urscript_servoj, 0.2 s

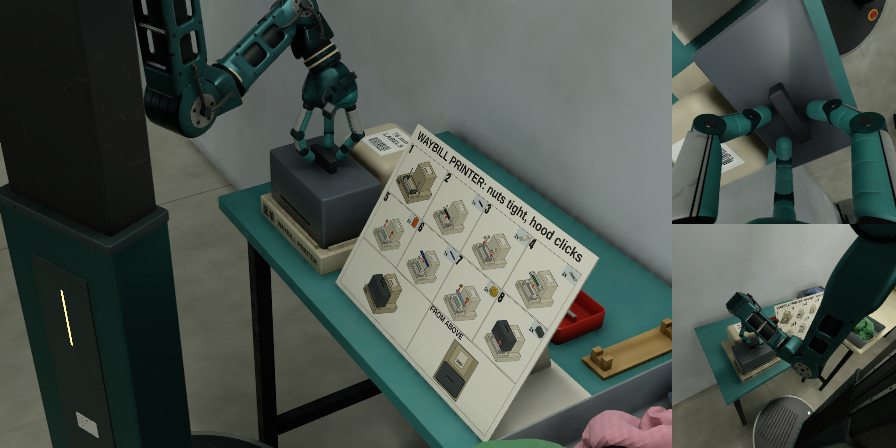R joints 3 -4 115 -39 -102 -110, 352 -79 167, -1 2 -100, -10 100 2, 40, tips 0 -24 152, 31 18 152, -22 13 152. Torso joints 828. Base. Camera -842 -956 994, 68 49 -55, 59 -81 0
servoj([0.0472, -0.0693, 2.0042, -0.6871, -1.7723, -1.9188])
rq_move(185)
set_thumb([0.000, -0.024, 0.152])
set_index([0.031, 0.018, 0.152])
set_middle([-0.022, 0.013, 0.152])
set_torso([0.828])
set_base([0.000, 0.000, 0.0000])

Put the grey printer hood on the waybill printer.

servoj([0.0418, -0.0581, 2.1266, -0.7096, -1.8678, -1.9956])
rq_move(155)
set_thumb([0.000, -0.036, 0.152])
set_index([0.040, 0.023, 0.152])
set_middle([-0.032, 0.019, 0.152])
set_base([0.000, 0.000, -0.0001])
